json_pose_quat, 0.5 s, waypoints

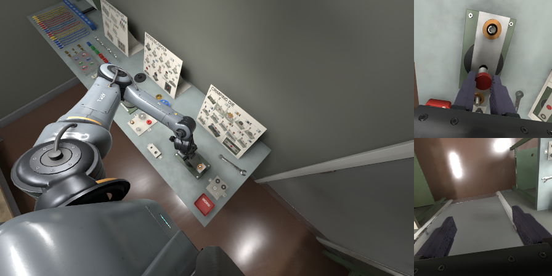R 355 -504 611, 0 0 -100, 0 100 0, 94. L 267 246 161, 0 0 -100, 100 -1 0, 27. Base. Head 45 69. Camera 200 39 930, 26 26 -93, 71 -71 0
{"right": {"position": [0.355, -0.504, 0.611], "rotation": [0.000, 0.000, -1.000, 0.001], "gripper": 0.094}, "left": {"position": [0.267, 0.246, 0.161], "rotation": [0.000, 0.709, 0.705, 0.000], "gripper": 0.027}, "base": [0.000, 0.000, 0.000], "head": [0.784, 1.200]}

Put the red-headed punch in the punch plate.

{"right": {"rotation": [0.000, 0.000, -1.000, 0.000]}, "left": {"position": [0.269, 0.245, 0.153], "rotation": [0.001, 0.709, 0.705, 0.001], "gripper": 0.000}, "head": [0.781, 1.200]}
